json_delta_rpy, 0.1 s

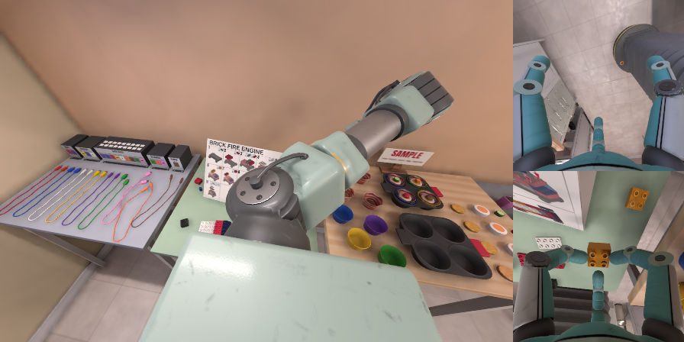R -58 -491 110, 0 0 -100, -94 34 0, 32, tips 0 -25 133, 22 14 133, -18 10 132. L 269 408 429, 0 0 -100, 25 -97 0, 142, tips 0 82 147, 71 -41 147, -71 -41 147. Base. Head -80 45. Camera 35 -80 725, 12 -70 -71, -98 -17 0

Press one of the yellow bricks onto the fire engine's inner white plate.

{"right": {"position": {"x": 24.7, "y": 8.5, "z": 0.1}, "grip": 0.20}}
